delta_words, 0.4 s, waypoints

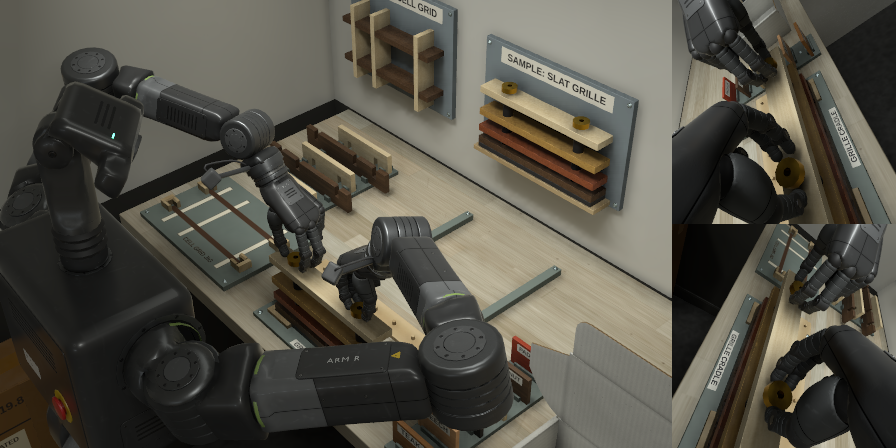R -21 1036 1143, 0 100 0, -49 0 87, 22, tips 15 29 124, 24 65 125, 6 65 125, -10 41 57, -22 41 51. L -127 1037 1278, 0 100 1, -73 -1 69, 36, tips 15 -21 124, 24 -72 125, 6 -73 126, -10 -40 66, -22 -39 60. Base. Camera 2040, -3 61 80, 100 6 0

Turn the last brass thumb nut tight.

R right 0 cw 33 close 15t502514495i499493498m500494498r500502499l500501499 L up 1 near 1 ccw 33t500500500m500500500r500500500l500500500 B500500500
